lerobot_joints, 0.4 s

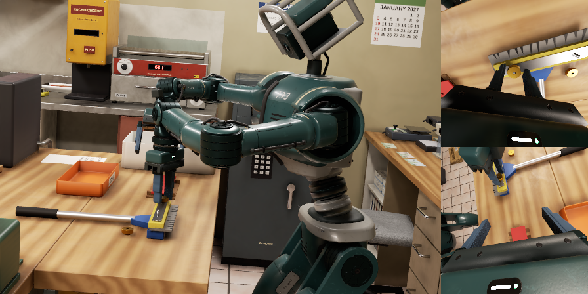R joints 87 60 -83 120 -74 55 -22, 415 -103 141, 13 65 -75, 98 -20 0, 110. L joints 83 31 -84 108 -95 94 -141, 414 87 60, 0 0 -100, 61 79 0, 37. Torso joints 385. Base. Camera 565 1830 518, -16 -97 -18, -99 15 7
{"right_j1.pos": 87.1, "right_j2.pos": 60.1, "right_j3.pos": -83.2, "right_j4.pos": 120.3, "right_j5.pos": -74.3, "right_j6.pos": 55.2, "right_j7.pos": -22.4, "right_grip.pos": 100, "left_j1.pos": 83.4, "left_j2.pos": 31.3, "left_j3.pos": -84.4, "left_j4.pos": 107.8, "left_j5.pos": -94.7, "left_j6.pos": 93.9, "left_j7.pos": -141.5, "left_grip.pos": 34, "t1.pos": 384.9, "forward.pos": 0.0, "left.pos": 0.0, "turn_left.pos": 0.0}

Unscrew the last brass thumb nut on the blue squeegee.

{"right_j1.pos": 87.1, "right_j2.pos": 60.1, "right_j3.pos": -83.2, "right_j4.pos": 120.3, "right_j5.pos": -74.3, "right_j6.pos": 55.2, "right_j7.pos": -22.4, "right_grip.pos": 100, "left_j1.pos": 83.6, "left_j2.pos": 31.3, "left_j3.pos": -84.7, "left_j4.pos": 107.9, "left_j5.pos": -94.6, "left_j6.pos": 93.7, "left_j7.pos": -158.3, "left_grip.pos": 17, "t1.pos": 384.8, "forward.pos": -0.3, "left.pos": -0.2, "turn_left.pos": 0.0}
